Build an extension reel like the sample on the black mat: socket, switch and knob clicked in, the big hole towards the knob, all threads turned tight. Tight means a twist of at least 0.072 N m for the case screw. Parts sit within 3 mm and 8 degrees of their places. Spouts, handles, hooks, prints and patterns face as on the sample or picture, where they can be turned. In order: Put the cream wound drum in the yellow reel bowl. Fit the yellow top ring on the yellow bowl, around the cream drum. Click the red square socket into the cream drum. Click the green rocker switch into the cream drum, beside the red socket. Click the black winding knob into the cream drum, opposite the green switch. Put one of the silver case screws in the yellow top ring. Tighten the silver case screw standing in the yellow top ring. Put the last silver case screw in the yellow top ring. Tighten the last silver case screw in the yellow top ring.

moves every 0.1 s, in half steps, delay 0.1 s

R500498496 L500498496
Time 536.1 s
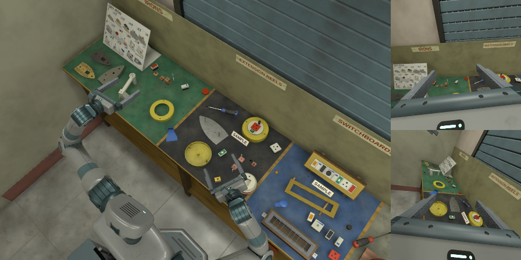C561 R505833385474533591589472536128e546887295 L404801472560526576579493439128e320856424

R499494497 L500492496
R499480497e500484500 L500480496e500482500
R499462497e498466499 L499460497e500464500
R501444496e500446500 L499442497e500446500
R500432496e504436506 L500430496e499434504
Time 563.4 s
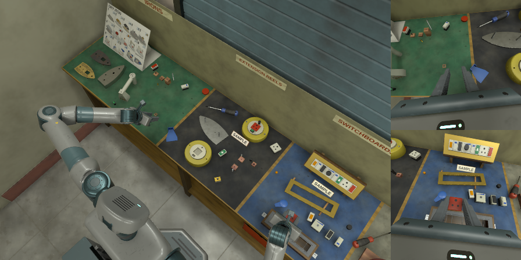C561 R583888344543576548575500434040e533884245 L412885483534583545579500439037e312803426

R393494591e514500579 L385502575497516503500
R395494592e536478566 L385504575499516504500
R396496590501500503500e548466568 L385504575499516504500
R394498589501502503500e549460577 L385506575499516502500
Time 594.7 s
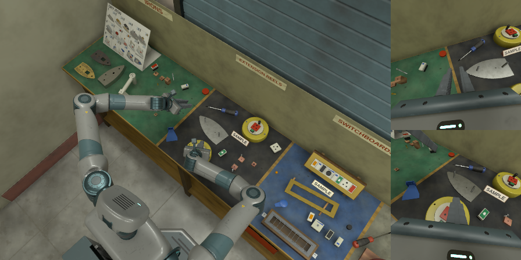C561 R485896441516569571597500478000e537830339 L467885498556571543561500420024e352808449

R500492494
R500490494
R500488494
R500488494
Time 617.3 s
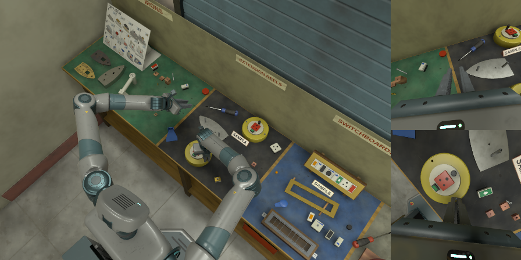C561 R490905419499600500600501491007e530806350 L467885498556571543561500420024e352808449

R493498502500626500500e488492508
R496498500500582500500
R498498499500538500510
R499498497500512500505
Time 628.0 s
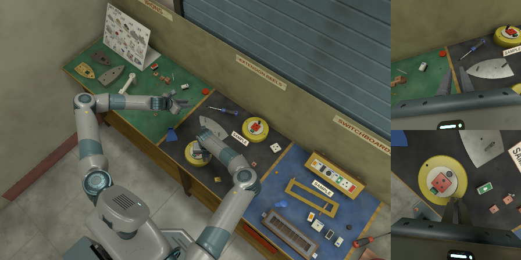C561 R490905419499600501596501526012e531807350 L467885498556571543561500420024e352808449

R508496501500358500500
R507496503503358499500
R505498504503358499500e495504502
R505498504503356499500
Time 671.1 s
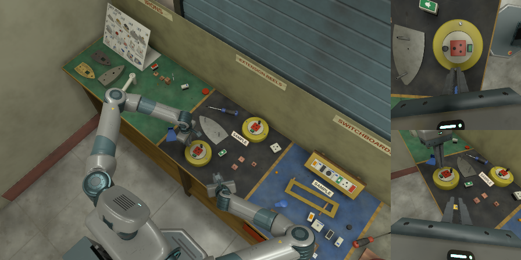C561 R502885390488571570599501516012e572806293 L466905444500600499427500432007e386807454

L506498502503646499500e517490500
L506498500503648499500
L507498498500650500500
L508498497500650500500
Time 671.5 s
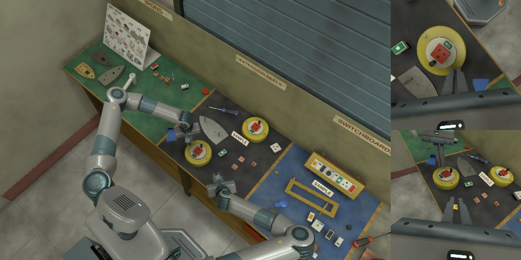C561 R502885390488571570599501516012e572806293 L467905445500600500400500499007e388806455

L509498495500650500500e520492499
L507498494500624500500e515492500
L504498495500578500500e511492500
L501498496500534500510
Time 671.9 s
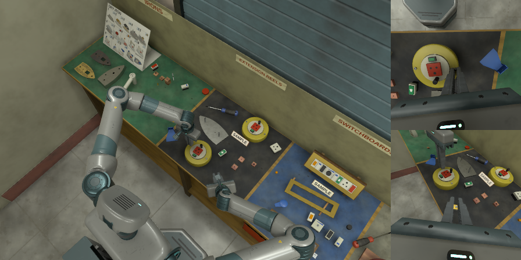C561 R502885390488571570599501516012e572806293 L468905444500600500426500567008e390804455

L501498498500510500505
hold
hold
L498498499500474500500
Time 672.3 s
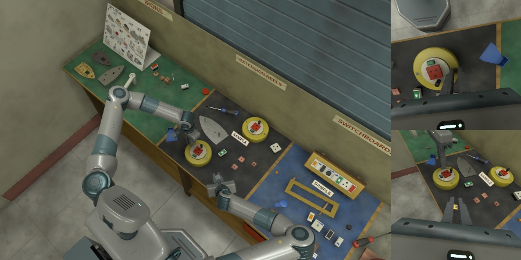C561 R502885390488571570599501516012e572806293 L468905444500600499428500569012e391804455

L496498499500428500500
L494498500500386500500
L491498501500362500500e494510500
L489498500500354500500e494508500
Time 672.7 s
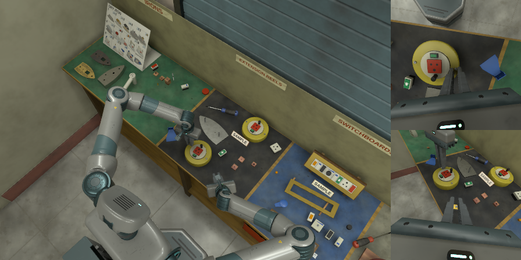C561 R502885390488571570599501516012e572806293 L467905445500600499401500514012e389806455

L490496498500350500500e494506500
L491498494500350500500e494508500
L492498493500354500500
L494498493500356500500
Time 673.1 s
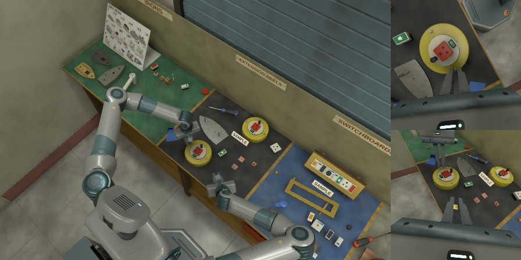C561 R502885390488571570599501516012e572806293 L466905444500600499424500435012e387806455

L495498491500358500500
L497496492500358500500e498510499
L497498490499358502500
L499498491499356502500
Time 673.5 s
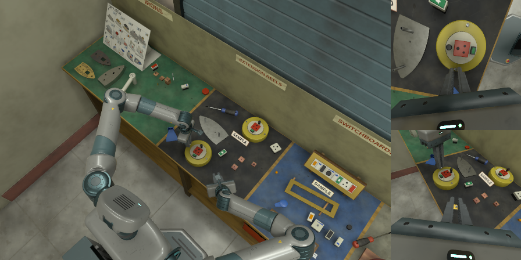C561 R502885390488571570599501516012e572806293 L465905443500600499495499400012e386808454

L500498489499356502500
L502498490502356501500e503514499
L503496493502378501500e504506500
L500498494502422501500
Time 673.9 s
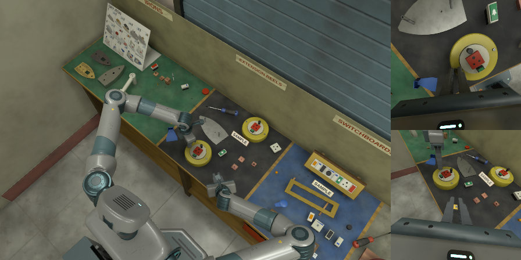C561 R502885390488571570599501516012e572806293 L466905442500600500561500420012e386810454

L500498496500464500500
hold
hold
hold
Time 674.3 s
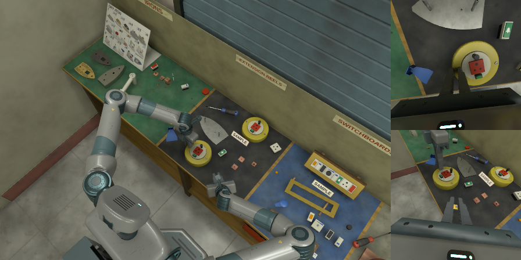C561 R502885390488571570599501516012e572806293 L466905442500600500573500431012e386810454

L501498498500500500488
hold
hold
hold
L498498499500520500500
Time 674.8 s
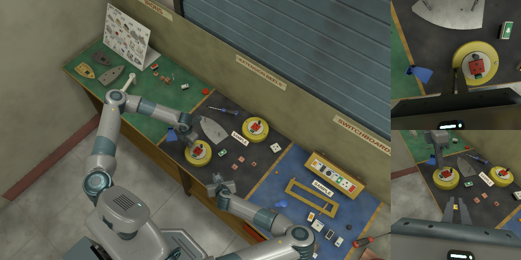C561 R502885390488571570599501516012e572806293 L466905442500600499573500431007e386810454

L497498501500564500500
L497498503500604500500
L496498505501630498500e506492500
L498498506501640498500
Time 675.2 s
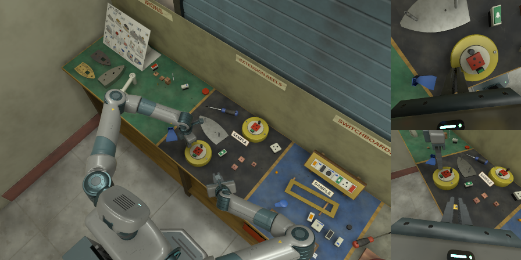C561 R502885390488571570599501516012e572806293 L465905443500600499524499403007e386810454

L500498506501642498500
L502498505500642500500e513490501
L502498505500642500500
L505498504501642498500
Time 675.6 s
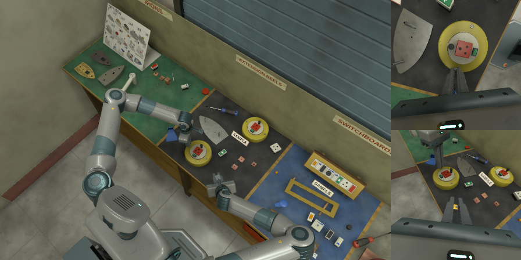C561 R502885390488571570599501516012e572806293 L466905444500600499455499411007e386808454

L506498502501644498500e513488501
L506498502501646498500
L506498500501648498500
L507498498500650500500
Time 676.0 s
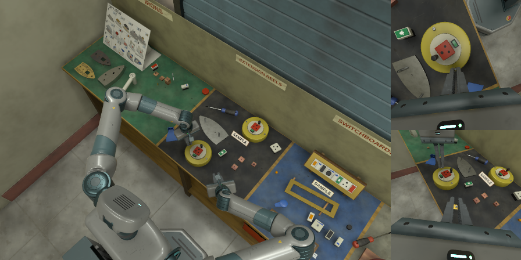C561 R502885390488571570599501516012e572806293 L467905445500600499404500473007e388806455

L508498497500650500500e520494499
L509498495502650501500
L507498494501632498500
L504498495501588498500
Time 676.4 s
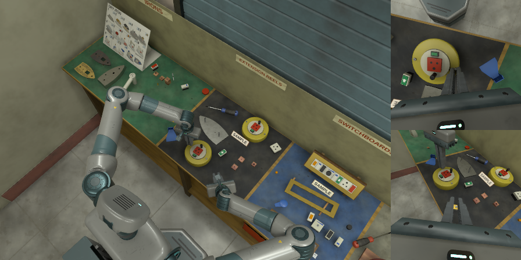C561 R502885390488571570599501516012e572806293 L468905444500600500420500560007e390805455

L501498496500542500510
L501498498500512500505
L499498497500502500500
hold
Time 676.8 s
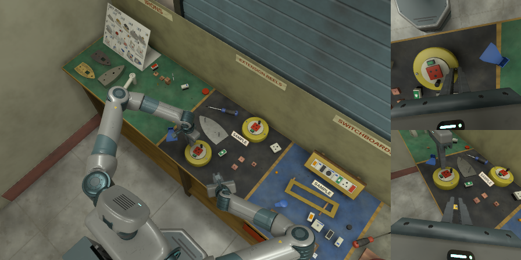C561 R502885390488571570599501516012e572806293 L468905444500600499427500569012e390805455

L499498497500482500500e506494500
L496498499500438500500
L496496500500394500500
L491496501500364500500
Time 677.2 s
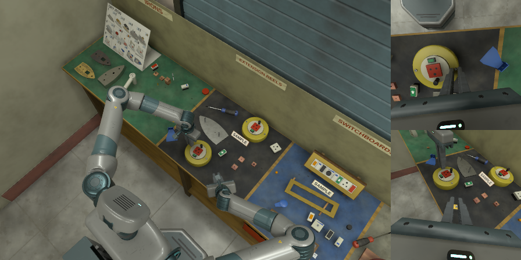C561 R502885390488571570599501516012e572806293 L468905444500600499412500547012e390805455

L491498501500354500500
L490500498500352500500e494508500
L491498496500352500500
L493498495500354500500
